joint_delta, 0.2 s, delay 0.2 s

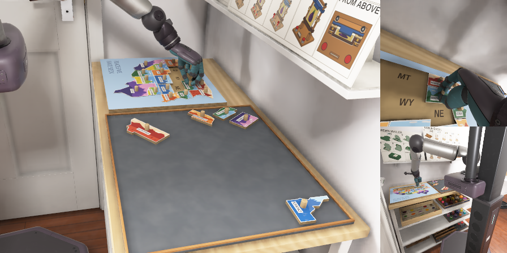R joints -55 77 -50 80 30 19 47, 651 172 31, 5 -3 -100, 87 -49 6, 3, tips 15 37 124, 23 54 126, 6 56 125, -10 43 56, -22 41 51. Torso joints 719. Base. Camera 165 -879 511, 37 79 -49, 92 -39 6

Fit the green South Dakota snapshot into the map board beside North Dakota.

R499495499503498502498511t500493500i500509500m500506500r500500501l500500500 B500500500
